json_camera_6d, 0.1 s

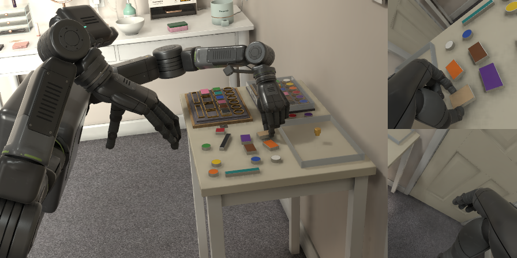R -95 21 940, 8 89 44, 100 -8 -1, 96, tips 15 -12 123, 21 106 124, 4 106 125, -13 107 122, -28 104 102. L 215 5 1473, 8 90 42, -21 -40 89, 13, tips 15 -26 124, 15 -65 125, 7 -44 71, -10 -40 64, -21 -39 57. Base. Camera 684, -8 -90 -44
{"right": {"position": [-0.095, 0.021, 0.940], "rotation": [-0.024, -0.439, 0.898, 0.997, -0.082, -0.014], "gripper": 0.096, "thumb": [0.015, -0.012, 0.123], "index": [0.021, 0.106, 0.124], "middle": [0.004, 0.106, 0.125], "ring": [-0.013, 0.107, 0.122], "little": [-0.028, 0.104, 0.102]}, "left": {"position": [0.215, 0.005, 1.473], "rotation": [-0.974, 0.163, -0.157, -0.210, -0.396, 0.894], "gripper": 0.013, "thumb": [0.015, -0.026, 0.124], "index": [0.015, -0.065, 0.125], "middle": [0.007, -0.044, 0.071], "ring": [-0.010, -0.040, 0.064], "little": [-0.021, -0.039, 0.057]}, "base": [0.000, 0.000, 0.000]}

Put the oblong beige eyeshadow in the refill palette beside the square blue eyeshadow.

{"right": {"position": [-0.095, 0.021, 0.939], "rotation": [-0.024, -0.438, 0.899, 0.996, -0.083, -0.014], "gripper": 0.096, "thumb": [0.015, -0.012, 0.123], "index": [0.021, 0.106, 0.124], "middle": [0.004, 0.106, 0.125], "ring": [-0.013, 0.107, 0.122], "little": [-0.028, 0.104, 0.102]}, "left": {"position": [0.204, -0.022, 1.474], "rotation": [-0.946, 0.206, -0.250, -0.313, -0.377, 0.872], "gripper": 0.000, "thumb": [0.016, -0.034, 0.123], "index": [0.016, -0.057, 0.123], "middle": [0.007, -0.044, 0.069], "ring": [-0.010, -0.040, 0.061], "little": [-0.021, -0.040, 0.055]}, "base": [0.000, 0.000, 0.000]}
